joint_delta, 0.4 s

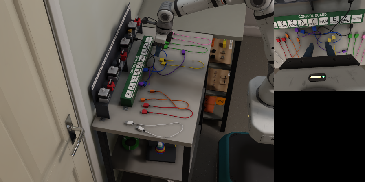R joints 7 18 98 1 54 -2, 605 -64 141, 18 -1 -98, -9 -100 0, 41. Torso joints 400. Base. Camera 438 1260 1314, 14 -66 -73, -99 -15 -6

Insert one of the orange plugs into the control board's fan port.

R416531502490468543500
